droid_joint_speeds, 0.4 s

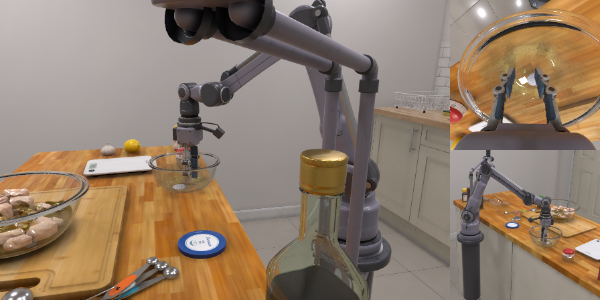R joints 8 21 121 0 90 -23, 459 -59 37, 0 1 -100, -27 96 0, 40. Camera -135 676 352, 53 -81 -25, -84 -54 0

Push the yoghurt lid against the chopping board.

[-0.15, -0.55, -0.54, 0.00, 0.00, 0.03, 0.62]
